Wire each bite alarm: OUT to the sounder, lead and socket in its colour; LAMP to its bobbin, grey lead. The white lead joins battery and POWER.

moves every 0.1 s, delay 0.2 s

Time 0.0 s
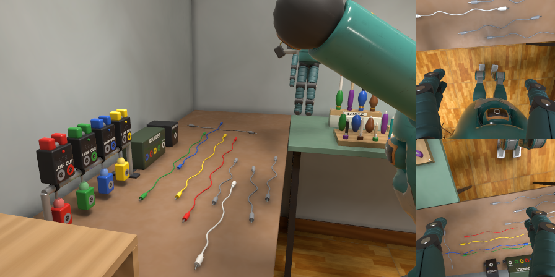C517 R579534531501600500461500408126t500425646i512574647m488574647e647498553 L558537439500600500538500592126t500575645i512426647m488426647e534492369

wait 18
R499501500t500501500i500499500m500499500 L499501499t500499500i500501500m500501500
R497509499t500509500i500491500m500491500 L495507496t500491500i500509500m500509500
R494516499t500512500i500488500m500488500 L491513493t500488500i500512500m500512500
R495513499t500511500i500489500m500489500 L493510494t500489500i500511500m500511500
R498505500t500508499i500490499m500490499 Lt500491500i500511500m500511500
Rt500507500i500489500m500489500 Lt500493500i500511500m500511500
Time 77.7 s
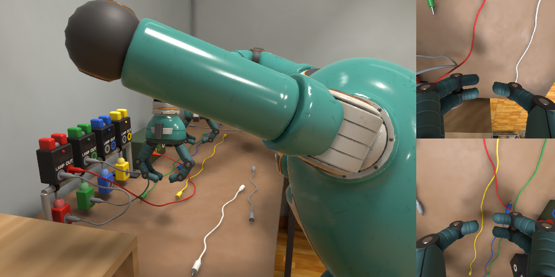C517 R495580499501599516400500506019t500481629i512518630m488517630e544518545 L477577414497598482597499476019t500519629i512482631m488483631e469501353

hold
hold
B499500500
B492497500
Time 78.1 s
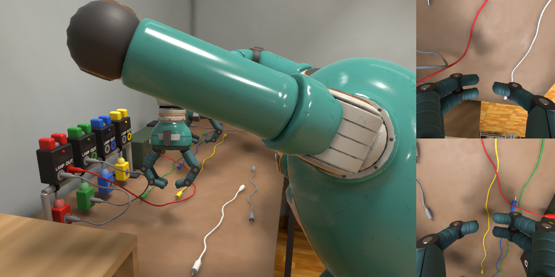C517 R497580498502599517401500515019t500481629i512518630m488517630e544518545 L479580414497598481599500486019t500519629i512482631m488483631e469501354

B480492500
B467486500
B456482500
B448479500
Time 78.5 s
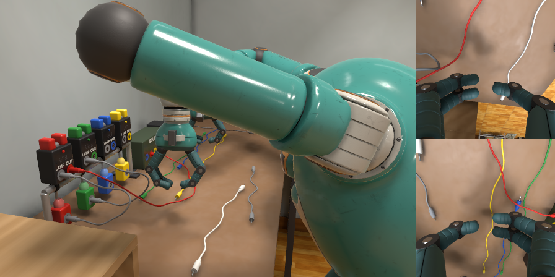C517 R501580498503599517401500515019t500481629i512518630m488517630e548518545 L484580415498598481599500486019t500519629i512482631m488483631e472501354

B444477500
B446478501
R500500500 B451480501
B460483500
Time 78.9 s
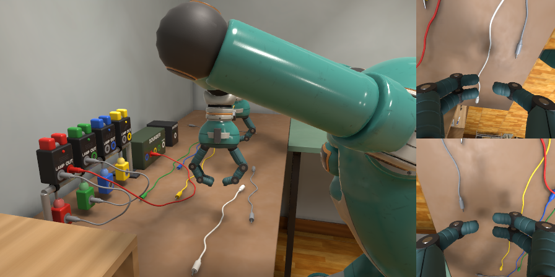C517 R526580501502599517401500515019t500481629i512518630m488517630e570518548 L509580417497598481599500486019t500519629i512482631m488483631e495501357

B472488500
B486494500
hold
L497501499500500499500
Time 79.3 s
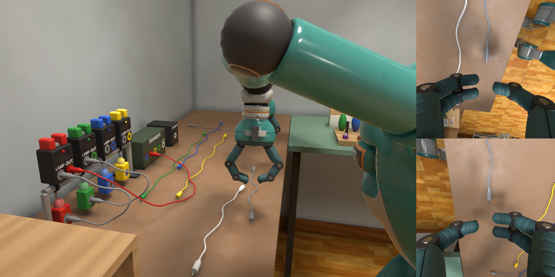C517 R543579503502599517401499515019t500481629i512518630m488517630e589518550 L526579419497598481599500486019t500519629i512482631m488483631e514501359

hold
hold
hold
hold
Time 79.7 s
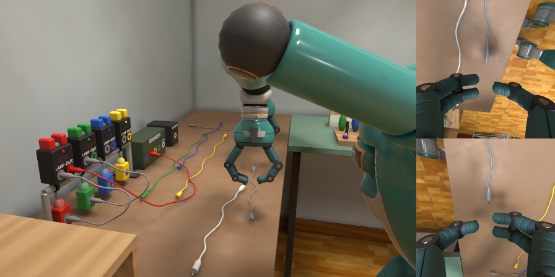C517 R542580503502599517401500515019t500481629i512518630m488517630e590518550 L525580419498598481599500486019t500519629i512482631m488483631e515501359

hold
R496512501 L499512500
R492524502 L499524500
R490528503499500500500 L499528500
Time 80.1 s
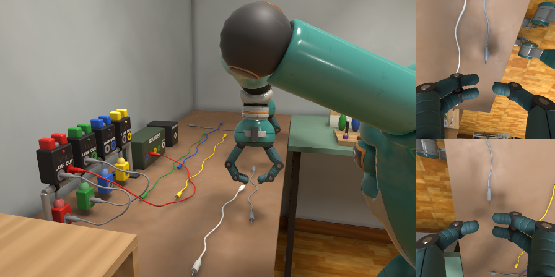C517 R542580503502599517401500515019t500481629i512518630m488517630e590518550 L525580419498598482599500486019t500519629i512482631m488483631e515501359

R491523502499500500500 L499523500
R495513501 L500513500
hold
R500500500
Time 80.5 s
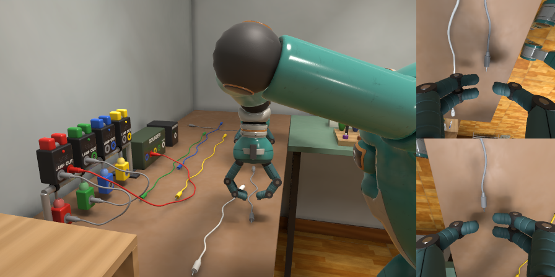C517 R539591504503599516401500515019t500481629i512518630m488517630e587523550 L525591419498598481599500485019t500519629i512482631m488483631e513507361

R501500500
R501502499 L500502501
R501511495500501500500 L501511506500502500500
R501522490500502500500 L502520511500503500500
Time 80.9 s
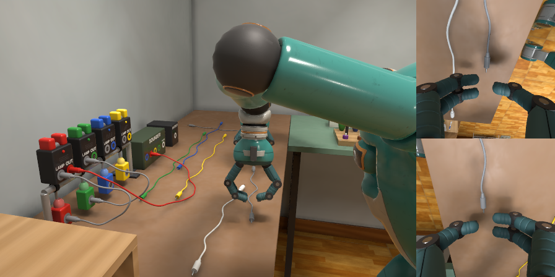C517 R539591504502599516401500515019t500481629i512518630m488517630e587523550 L525591419498598481599500485019t500519629i512482631m488483631e513507361

R500526490500502500500 L502524511500503501500
R500524492 L502524509500502501500e497511515
R501520495500501500500 L502520506500502500500e498509512
R501516498 L501515503
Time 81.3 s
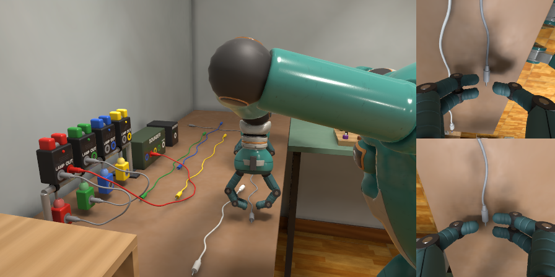C517 R539600500503599516401500517019t500481629i512518630m488517630e584527549 L526599423496598481598500482019t500519629i512482631m488483631e511512366

R500511499 L500511501
R500508499 L500508500
R500505500i500500501
hold
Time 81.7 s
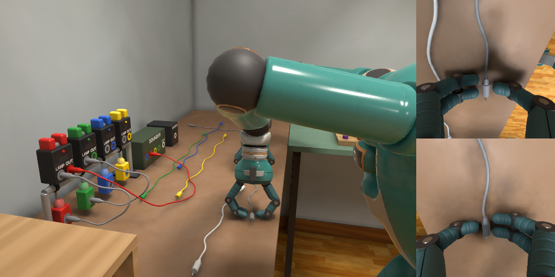C517 R539606499503599516402500518019t500481629i512517629m488517630e582531548 L526605424496598481598500480018t500519629i512483630m488483631e511515370

Ri500501503 Li500499502
hold
Rt500503501i500498503m500496500 Lt500496500i500502502m500504500
R501504500t500504501i500497502 Lt500495500i500503502m500505500
Ri500497502m500495501 Lm500505500
Rt500503501i500497502m500495501 L501503499t500496500i500503502m500505500
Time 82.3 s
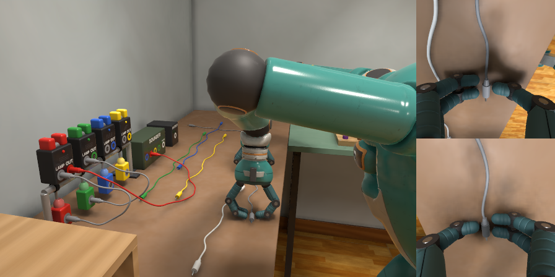C517 R539606499502599515402499518016t500483629i512516629m488516630e582531548 L526605424496598482598501481016t500517629i512484629m488484631e511516369

Rt500503501i500497502m500495500 Lt500497500i500503502m500505500
Ri500497502m500494500 Lt500497500i500503502m500505500
Rt500498500i500497501m500500499 Lt500502500i500503502m500500499
Ri500497501 Li500503501m500499499
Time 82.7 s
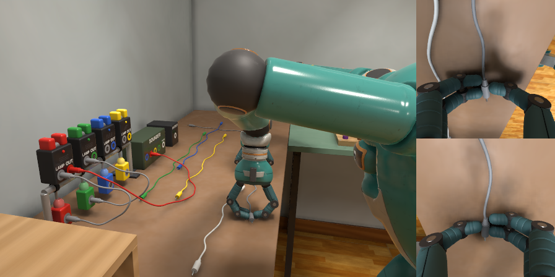C517 R539606499502599515402499518008t500487629i512512629m488511631e582531548 L526605424496598482598501480007t500513629i512487629m488489631e511516369

Ri500497501 Lt500497498i500501500m500504498
Ri500497502 Lt500488493i500507497m500511495
Rt500499501 Lt500480487i500513493m500517490
Ri500497502 Lt500480486i500515492m500518489
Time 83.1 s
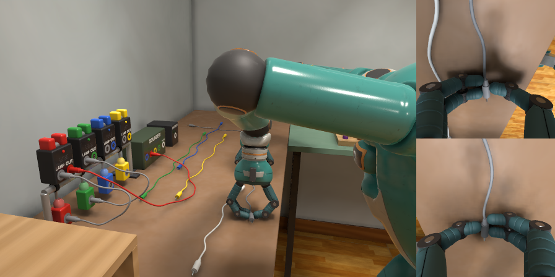C517 R539606499502599515402499518008t500485628i512510629m488511631e582531548 L526605424496598482598501481006t500513629i512489629m488490630e511516369

Rt500504499i500499501m500497499
Rt500512494i500494497m500490495
Rt500519488i500488493m500485491 Lt500481485
Rt500520486i500485491m500483489
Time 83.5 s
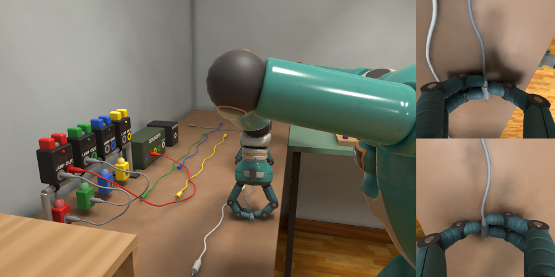C517 R539606499502599515402499518007t500486629i512508629m488511630e582531548 L526606424496598482598501480003t500511629i512490628m488490630e511516369

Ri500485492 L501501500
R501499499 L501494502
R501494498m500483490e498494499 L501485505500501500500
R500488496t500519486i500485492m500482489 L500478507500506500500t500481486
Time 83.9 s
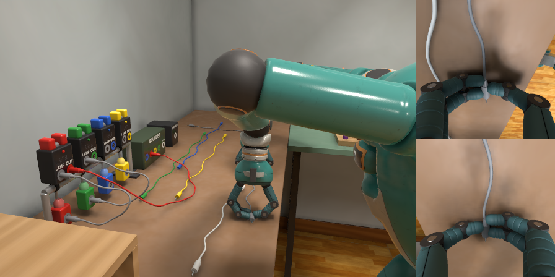C517 R539606499502599516402499518003t500489628i512508628m488510630e582531548 L526605424496598482598500480003t500511629i512490628m488490630e511516369

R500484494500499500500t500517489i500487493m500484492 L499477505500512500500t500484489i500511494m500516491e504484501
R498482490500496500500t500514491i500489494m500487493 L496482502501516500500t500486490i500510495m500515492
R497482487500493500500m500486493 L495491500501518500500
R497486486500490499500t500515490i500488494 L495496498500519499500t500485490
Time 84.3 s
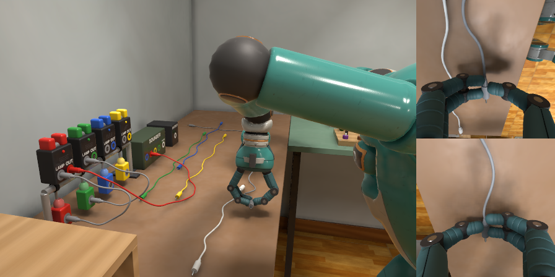C517 R539601497502599516401500517003t500489629i512508629m488510630e581529547 L526596427494598483595501469003t500511629i512491629m488490630e512511370

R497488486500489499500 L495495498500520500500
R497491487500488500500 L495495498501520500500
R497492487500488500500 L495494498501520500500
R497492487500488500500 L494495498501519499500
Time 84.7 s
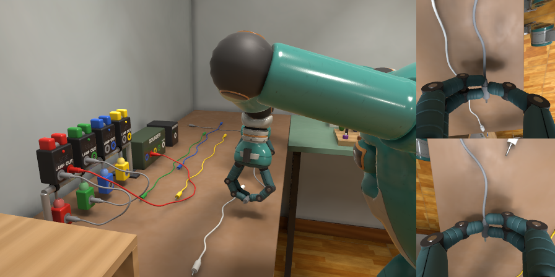C517 R537595491501599516400500502003t500489629i512508630m488509631e577526545 L524594426490598485582500443003t500511629i512491629m488490631e512510367

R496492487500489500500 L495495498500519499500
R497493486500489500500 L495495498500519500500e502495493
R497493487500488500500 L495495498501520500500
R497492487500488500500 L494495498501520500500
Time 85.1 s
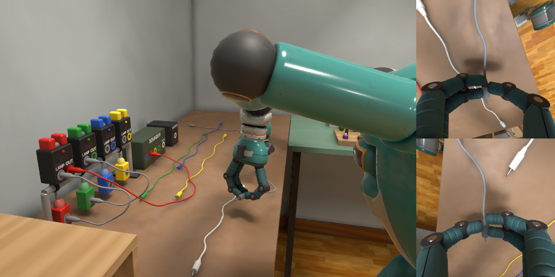C517 R536591486498599516401500485003t500489629i512508630m488509631e574525542 L521592426488599489563499422003t500511629i512491629m488490631e512509363

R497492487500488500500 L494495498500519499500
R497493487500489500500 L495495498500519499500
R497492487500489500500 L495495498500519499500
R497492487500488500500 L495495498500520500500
